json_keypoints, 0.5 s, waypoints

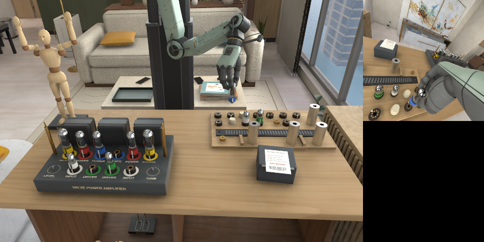R 382 314 173, 8 12 -99, 81 -58 0, 21, tips 20 36 148, 31 75 150, 7 75 150, -13 51 68. Base. Camera 1511 185 703, -84 -7 -53, -6 100 -4
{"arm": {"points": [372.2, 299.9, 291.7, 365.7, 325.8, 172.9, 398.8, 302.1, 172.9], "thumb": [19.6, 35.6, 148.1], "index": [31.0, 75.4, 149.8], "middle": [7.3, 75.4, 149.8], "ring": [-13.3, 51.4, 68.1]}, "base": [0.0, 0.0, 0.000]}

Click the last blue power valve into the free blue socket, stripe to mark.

{"arm": {"points": [489.0, 167.5, 338.7, 483.2, 184.8, 219.3, 504.0, 168.6, 218.9], "thumb": [23.8, 73.1, 132.1], "index": [27.6, 54.5, 141.9], "middle": [6.8, 56.5, 140.8], "ring": [-13.3, 51.6, 68.1]}}
